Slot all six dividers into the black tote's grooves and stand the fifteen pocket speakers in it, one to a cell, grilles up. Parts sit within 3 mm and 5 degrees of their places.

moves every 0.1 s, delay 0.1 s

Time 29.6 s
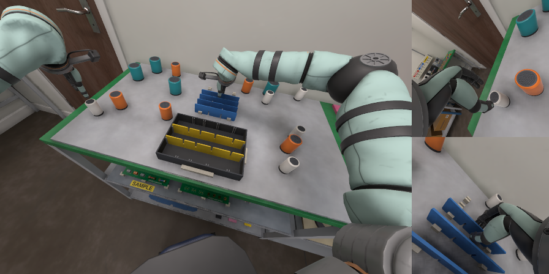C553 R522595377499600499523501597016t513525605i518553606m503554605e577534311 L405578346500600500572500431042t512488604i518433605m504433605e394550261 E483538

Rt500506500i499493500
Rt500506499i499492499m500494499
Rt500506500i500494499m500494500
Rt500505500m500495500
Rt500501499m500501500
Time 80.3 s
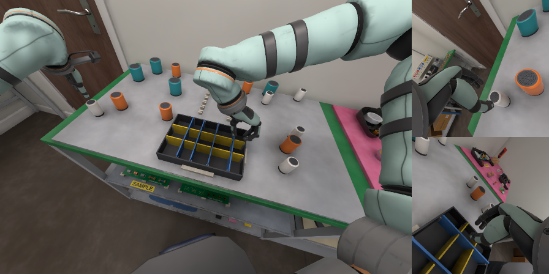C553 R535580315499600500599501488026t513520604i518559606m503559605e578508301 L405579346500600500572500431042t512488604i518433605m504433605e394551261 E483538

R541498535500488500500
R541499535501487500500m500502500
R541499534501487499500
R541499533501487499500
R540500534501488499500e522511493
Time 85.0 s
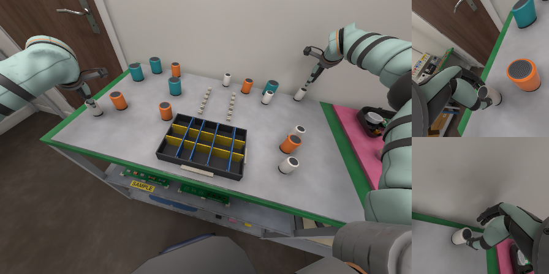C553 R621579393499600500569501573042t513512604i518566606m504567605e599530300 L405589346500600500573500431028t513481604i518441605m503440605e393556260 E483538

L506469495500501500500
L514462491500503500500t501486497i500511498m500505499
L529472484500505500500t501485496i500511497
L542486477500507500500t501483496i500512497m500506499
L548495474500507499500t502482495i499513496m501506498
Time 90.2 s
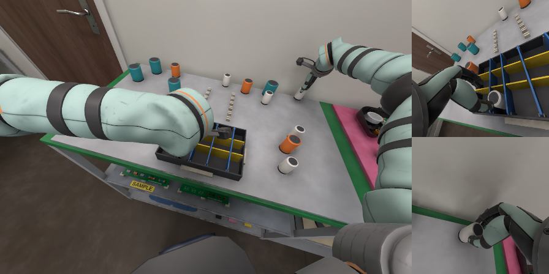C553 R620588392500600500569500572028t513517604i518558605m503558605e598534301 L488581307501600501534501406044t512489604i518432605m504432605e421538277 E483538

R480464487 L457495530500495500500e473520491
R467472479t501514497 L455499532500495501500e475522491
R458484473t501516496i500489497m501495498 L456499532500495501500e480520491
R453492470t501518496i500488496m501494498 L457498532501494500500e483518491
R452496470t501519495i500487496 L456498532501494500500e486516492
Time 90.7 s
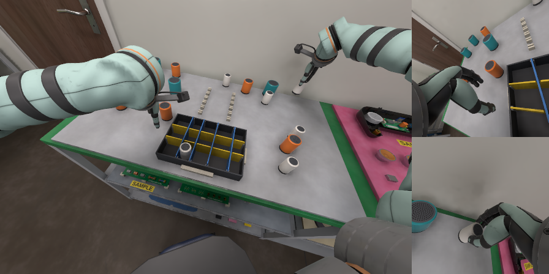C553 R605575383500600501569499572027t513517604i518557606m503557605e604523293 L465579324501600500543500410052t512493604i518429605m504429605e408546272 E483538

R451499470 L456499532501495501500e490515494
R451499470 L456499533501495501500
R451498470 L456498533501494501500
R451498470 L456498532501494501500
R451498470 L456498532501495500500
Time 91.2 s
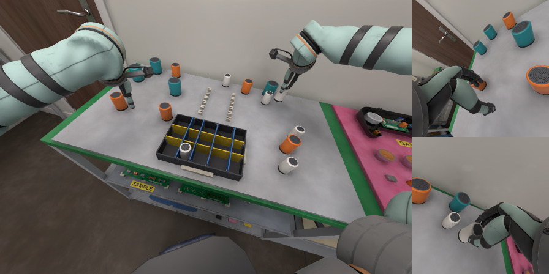C553 R579575368500600501569499572027t512517604i519557605m504557605e606518289 L441579343500600500552500415052t512493604i518429605m504429605e403552268 E483538

R451499470e482488509 L458498531501495500500
R450499470 L464498527501495501500
R451498470 L472498521501497501500
R451498470 L485498511
R451498469 L496498502
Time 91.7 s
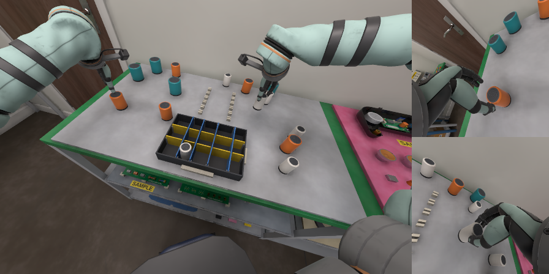C553 R553575352500600501569499572027t512517604i519557605m504557605e598512292 L421579357500600499559499419052t512493604i518429605m504429605e406552270 E483538

R451499469
R451499470 L501498499501499500500
R450499470
R451499470
R451499470
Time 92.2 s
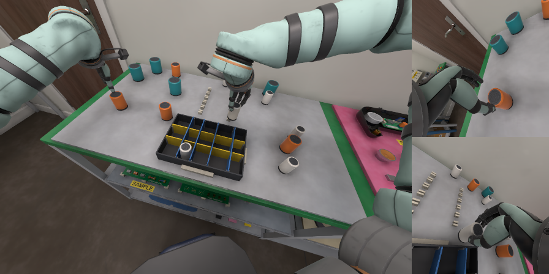C553 R527575336500600501569499572027t512517604i519557605m504557605e580506299 L421579357500600500559500420052t512493604i518429605m504429605e406552270 E483538

R451499470
R451499470
R453499471t503519495
R461499476
R471499481 L501498498
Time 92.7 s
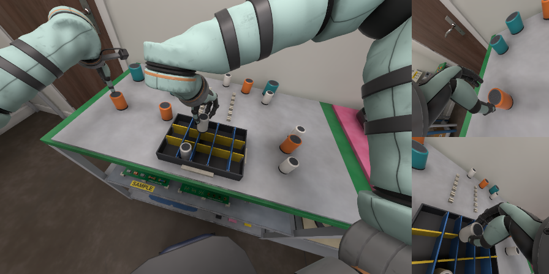C553 R502575320501600500569499572027t513517604i519557605m504557605e556504302 L421579357500600500560500420052t512493604i518429605m504429605e407551271 E483538

R484499489500500501500
hold
hold
R501499499
hold
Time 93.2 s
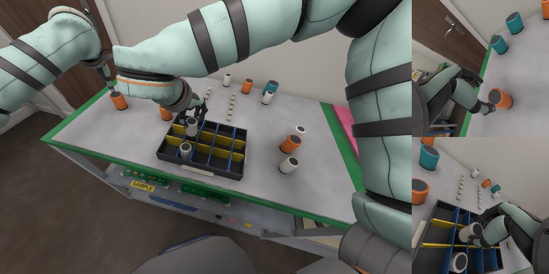C553 R495575317500600500569500572027t514517604i519557605m504557605e548504301 L421579357500600500559500420052t512493604i518429605m504429605e406551270 E483538

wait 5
R502499500 L502498499
hold
hold
R501498499t501519495i498487496
R501498499
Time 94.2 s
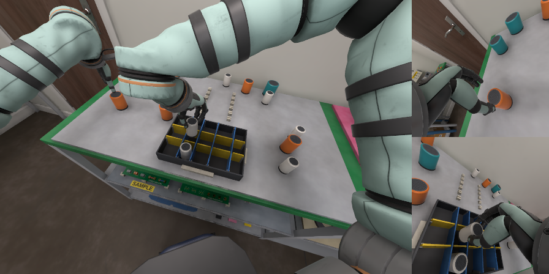C553 R496575317500600500569500572027t514517604i519557605m504557605e548504301 L422579357500600500559500420052t512493604i518429605m504429605e407551271 E483538

L501499498
R501501500 L501507498
R501504502 L502517498t500497500i500502500m500502500
R501516502 L503522499500501500500t500494500i500505500m500505500
R501528500 L502521499
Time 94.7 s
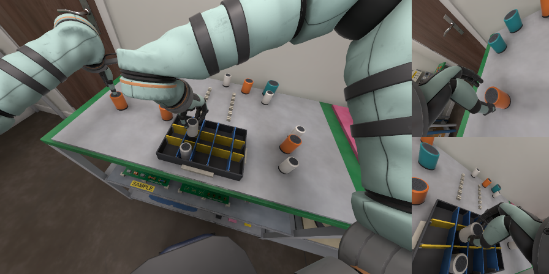C553 R496576318500600500569500572027t513517604i517557605m504557605e548505302 L422583357500600500560500420051t512493604i518429605m504429605e406554270 E483538

R501527499 L501514499t500495500i500505500m500505500
R501518499500500500500t500516496i500489497 Lt500496500i500505500m500505500
R501509499t500507499i500495499m500498499 Lt500501500i500505500m500505500
R501504499t500499500i500501500m500501500 Lt501498500i500501500m500501500
Lt501490499i499505499m500501499
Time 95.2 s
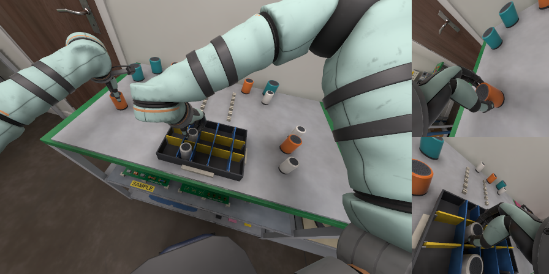C553 R496588318500600500569500572028t513517604i518557605m504557605e546512305 L422589357500600500559500419040t512488605i518435605m504436605e406557270 E483538

R500499499t500499500i499502500m500502500 Lt501481497i499508498m500503499
Rt500498500i500502500m500502500 Lt501480496i499511498m500505499
R500498499t500496500i500505500m500505500 Lt501480496i500513498m500507499
R501490499t500495500i500507500m500507500 Li500514497m500508498
R502481499t500501500i500503500m500503500
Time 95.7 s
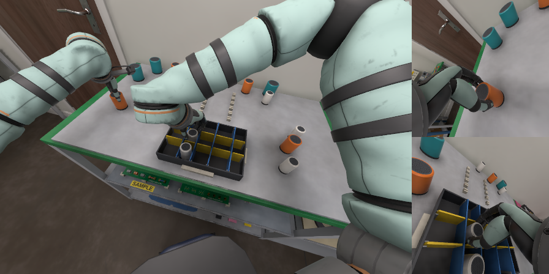C553 R496589318500600500569500572034t513514604i518561606m503560605e545512305 L422589357500600500559500419038t512486604i518435605m503435605e406557270 E483538

R507476507t500497500i500506500m500506500
R515476518t500495500i500507500m500507500 L501497498
R523484529 L501491498
R529494537t500497500m500504500 L501482499
R531498540 L505470497
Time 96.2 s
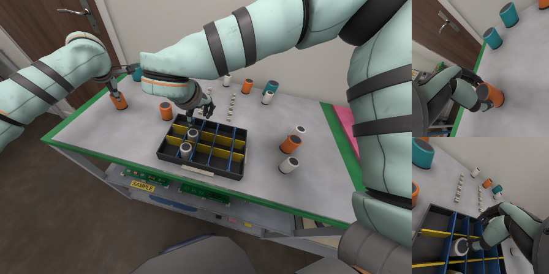C553 R502579326500600500569500572050t513508604i518571606m503570605e554506303 L422588357500600500559500419037t512486604i518436605m503436605e406557270 E483538

R532499540 L511460492
R532499539 L524463484
R532498539 L537473476
R531498539 L545484471499501500500
R531499540 L547494470e507491504
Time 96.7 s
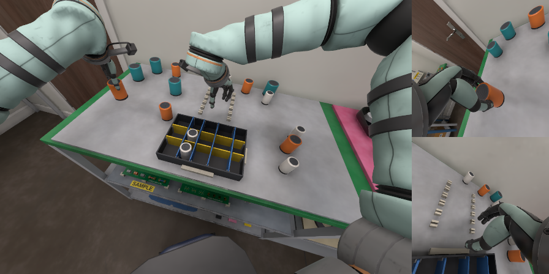C553 R520579350500600499569501572052t513507604i518572606m503571605e569510304 L435571350500600501559501419037t512486604i518436605m503436605e407548271 E483538

R531499540 L548498470499501500500
R531499540 L548499469
R530499539 L549498468499501499500
R530499539 L549498468
R530498539 L548498469500501500500
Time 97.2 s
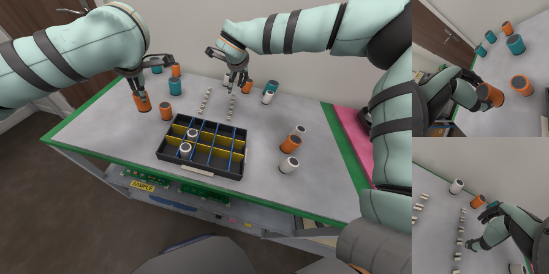C553 R535579370500600499569501572052t513507604i518572606m503571605e574514305 L458571335500600500557500418037t512486604i518436605m503436605e412542273 E483538

R530498540 L547498469500501500500
R530499540 L542498473499501500500e526486507
R529499538501499500500 L534499478499501499500e523488505
R524499533 L520499486e514491502
R518498526 L506498493
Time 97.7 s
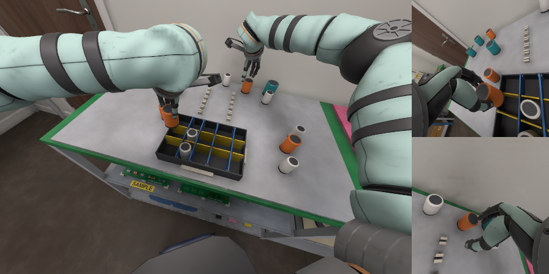C553 R552579393500600499569501572052t513507604i518572606m503571605e571524310 L481571321500600500556501417037t512486604i518436605m503436605e424531276 E483538

R510498514
hold
R499498499
hold
hold
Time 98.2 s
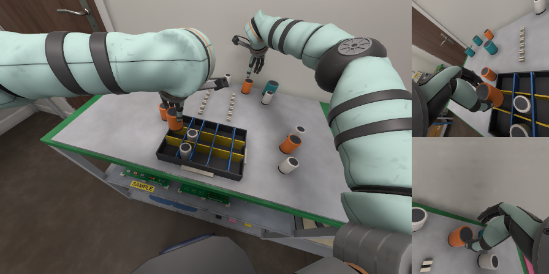C553 R557579401500600499569500573052t513507604i518572606m503571605e567529312 L483571320500600500556500417037t512486604i518436605m503436605e425530276 E483538

L500498499
hold
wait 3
R499498497 L499498498
R498497496 L498498498
hold
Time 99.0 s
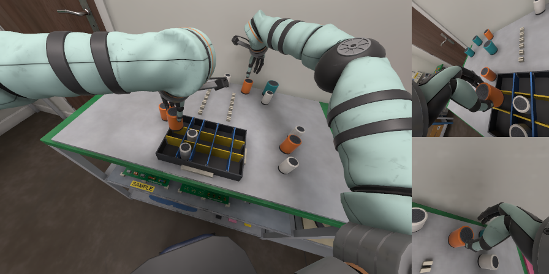C553 R557579401500600500569500573052t513507604i518572606m503571605e566529312 L483571320500600500555500417037t512486604i518436605m503436605e425530276 E483538

hold
hold
R499509497 L500509499
R498519497t500504500i500498500m500497500 L500520499
R497522497501501500500t500506500i500496500m500495500 L499528500
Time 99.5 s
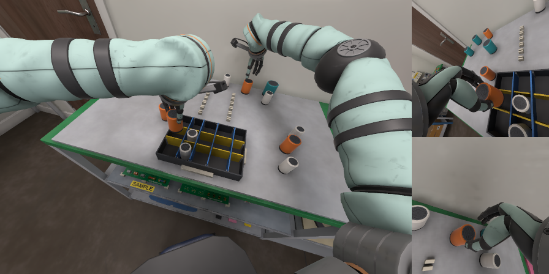C553 R557584401500600500569500573051t513508604i518572606m503571605e567531313 L483576320500600500556500417037t512486604i518436605m503436605e425533277 E483538

R497520497i500496500m500495500 L499532499e498528504
R499511497t500505500i500496500m500495500 L499526498e499526503
R499502497t500504500i500495500m500495500 L500516498t501485497i499510498m500505499
Rt499500500i500495500m500495500 L500507498500500500500t500495500i500503500m500502500
Rt500499500i500495500m500501500 L499503498t500501500i500499500m500499500
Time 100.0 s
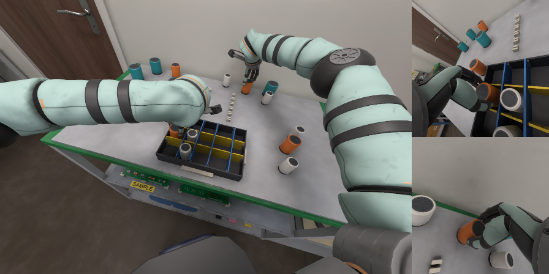C553 R556590400500600501569500572040t513512605i518565606m503565606e567533313 L483588321500600500556500417038t512487605i518436605m503436605e425542278 E483538

Rt500507499i500497499m500498499 Lt500501500i500499500m500499500
Rt501516498i500494499m500497499 Lt500501500i500498500m500498500
Ri500494499m500495499 Lt500502500i500498500m500497500
Ri500493499 L500497499t500505500i500494500m500494500
R500497498i500491499m500494499 L500489498
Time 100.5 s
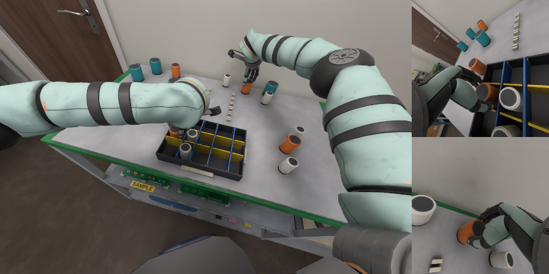C553 R556590401500600500569500572038t513514605i518565605m503565605e567533313 L483589321500600500556500417044t512489605i518433605m503433605e424543278 E483538

R500496498 L497480497
R500489498 L484475494500498500500
R499479496 L469476490500496500500t501500500
R496467492 L456483487500494500500e464490484
R493460486t501515497i499491498 L448490485500493500500e458497480
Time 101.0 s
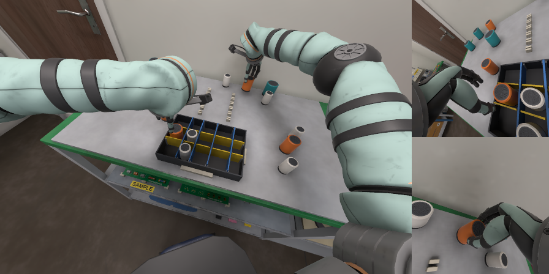C553 R556584400500600500569500572037t513514605i518564606m503564605e567531313 L474579318500600500559500419052t512493605i518429605m503429605e418535275 E483538

R487465474t501517496i499490498m501493498 L445493484500493500500e457499476
R481475462t501519496i499488498 L445494483499492501500e459499473
R477486455t501520496 L446494483499492501500e461501470
R475494452 L446494484500493500500
R475498452 L445495484500493500500
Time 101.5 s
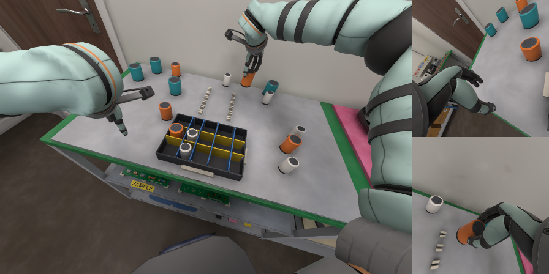C553 R547571383500600501569499572037t513515605i518564605m503564605e575516306 L445575309501600500569500428052t513493605i518429605m503429605e396532261 E483538

R475499452 L445495484499492501500
R474499452 L446495484499492501500
R474499452 L447494485500493501500e475506460
R475498452e496494498 L447494484500493501500e479507460
R475498452e494495499 L446494484500492501500
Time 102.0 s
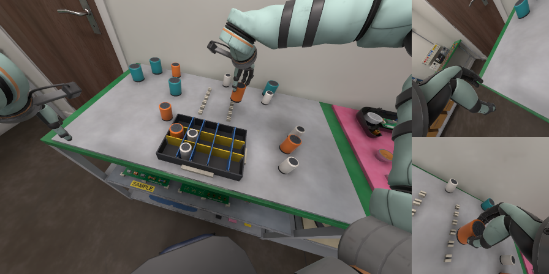C553 R533571357500600502569499572037t513515605i518564606m503564605e579509301 L415574301500600500578500438052t513493605i518429605m503429605e379533238 E483538

R475500453e489493499 L447495485500492500500
R475499453 L449494485500493500500
R474499452 L456495487500494501500
R475498452 L466495489500495501500
R475499453 L481496494
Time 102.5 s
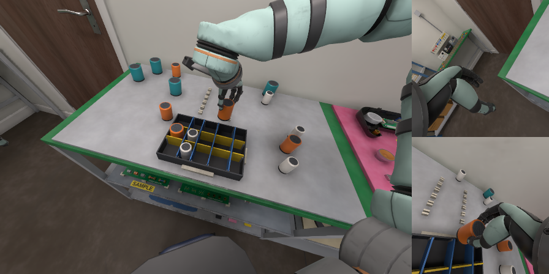C553 R520571332500600502569499572037t513515605i518564606m503564605e574504299 L388571294500600500586499449052t513493605i518429605m503429605e373533217 E483538

R475499453
R476499453
R477499454
R479499460
R484499469
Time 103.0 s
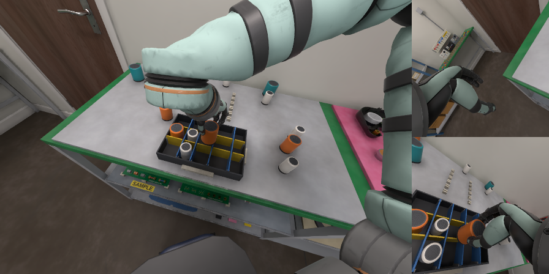C553 R507571307500600501569499572037t513515605i518564606m503564605e559500299 L385571293500600500586500450052t513493605i518429605m503429605e372533213 E483538

R492499482
hold
hold
hold
hold
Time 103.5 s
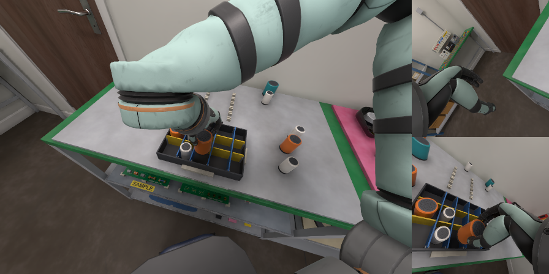C553 R503571301500600501569500572037t513515605i518564606m503564605e553499298 L385571293500600500586500450052t513493605i518429605m503429605e372533214 E483538

hold
hold
R501499499
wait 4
R502499500 L502498499
L503498500
R502499500
hold
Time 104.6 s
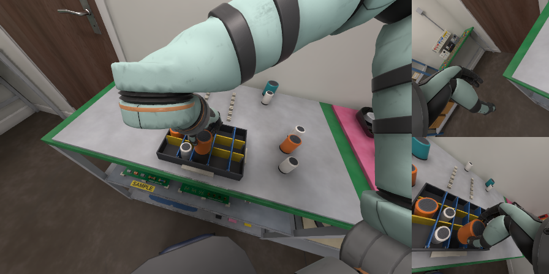C553 R503572301500600500569500572037t513515605i518564606m503564605e553499299 L386571293500600500586500450052t513493605i518429605m503429605e373533214 E483538

hold
R501508500
R501518501
R501527501
R501532500
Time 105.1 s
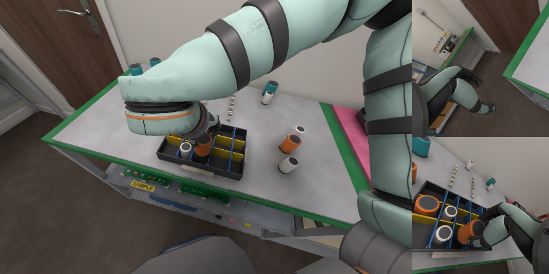C552 R503576302500600500569500572037t513515605i518564606m503564605e552502301 L386571293500600500586500450052t513493605i518429605m503429605e373533214 E483538

R501526499
R502516499t501515497i499491498m500494499
R502507498t500505500i500497500m500498500
R501502499t500499500i500501500m500501500
Rt500499500i500501500m500501500
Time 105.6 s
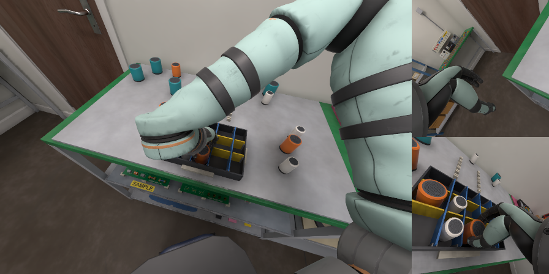C553 R504588302500600500569500572038t513514605i518565605m503565606e548509305 L386571293500600500586500450052t513493605i518429605m503429605e373533214 E483538

Rt500499500i500502500m500502500
Rt500498500i500502500m500502500
R501497499t500494500i500505500m500506500 L504499500
R501489499i500505500 L515500507500503500500
R503481501t500498500i500502500m500502500 L527500516500505500500
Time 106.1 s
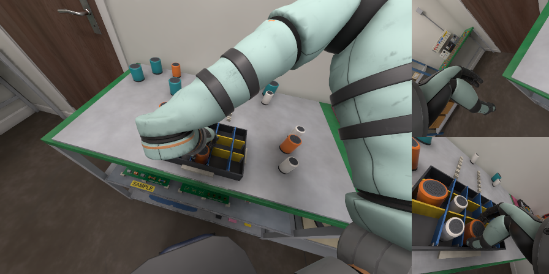C553 R503588302500600500569500572045t513511605i518568606m503568606e548509305 L386571293500600500586500450052t513493605i518429605m503429605e373533214 E483538

R512477512t500495500i500505500m500505500 L538501523500507500500
R523479524499501500500t500494500i500506500m500506500 L545502528501509500500
R531487534499502500500 L548503529501509500500
R536495539500502500500 L548502528500509500500
R538498541501502500500 L547502528500510500500
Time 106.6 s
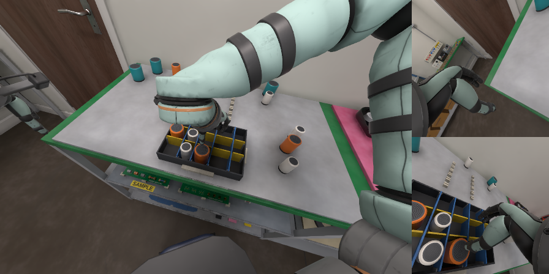C552 R512579311500600499570501571060t513503605i518576606m503576606e562504302 L406573306500600500579500438052t513493605i518429605m503429605e377536234 E483538

R538499542501502500500 L547502528501510500500
R538499542501502500500 L547503528501509500500
R538499542501502500500 L546503528501509500500
R538499542501502499500 L546503528501510500500e531514536
R538499542501503499500 L546503528501510499500e534515534
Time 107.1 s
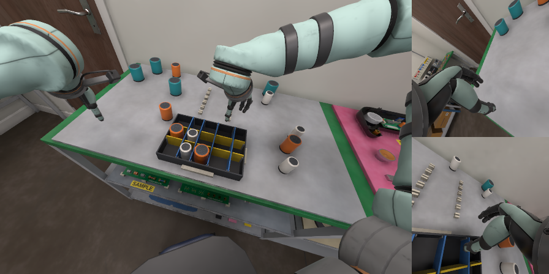C553 R531579335499600499573501568062t513502605i518577606m503577606e581507299 L431575323499600500567500425052t513493605i518429605m503429605e390539256 E483538

R537499542 L546503527500509499500e536514531
R537498542501502500500 L545502527501509500500
R537499541501502500500 L545503528501509500500
R537498542501502499500 L544502527501509499500
R537498542501502499500 L537502523501508499500
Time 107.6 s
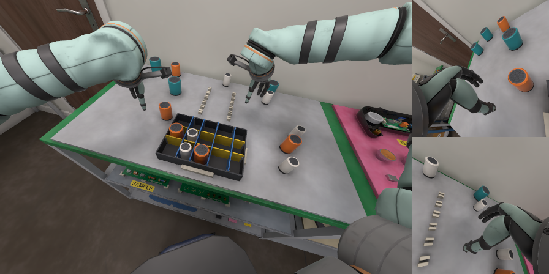C553 R552579358499600499576502565062t513502605i518577606m503577606e590512297 L456577339499600499553499415052t513493605i518429605m503429605e410544273 E483538

R536498542502502499500 L528501517501507500500
R535498541502502499500 L515500509
R535498541501502500500
R535498542501503500500 L498498499501500499500
R534499541
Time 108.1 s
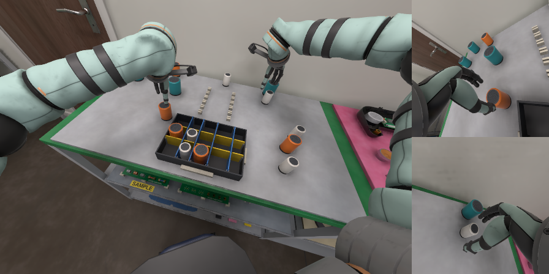C553 R572579381499600499578501562062t513502605i518577606m503577606e589519301 L469579347499600499544500410052t513493605i518429605m503429605e422546278 E483538

R529499535502501499500
R522499527502501499500
R512498514
hold
hold
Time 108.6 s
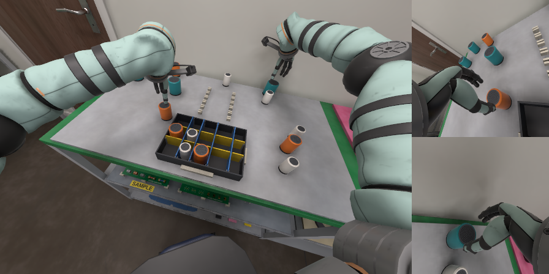C553 R586579398500600499580501560062t513502605i518577606m503577606e579529309 L469578347500600500544500410052t513493605i518429605m503429605e422546277 E483538

hold
hold
hold
hold
hold
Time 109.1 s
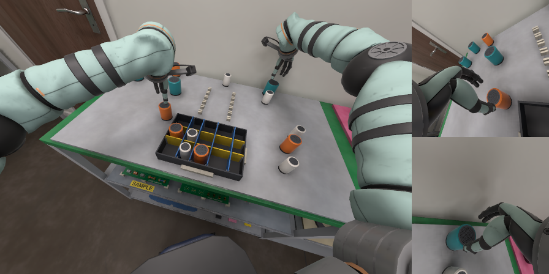C553 R586579399500600500580500560062t513502605i518577606m503577606e579529309 L469578347500600500544500410052t513493605i518429605m503429605e422546278 E483538

R498497497 L498498497
R497497496
hold
hold
L499501499
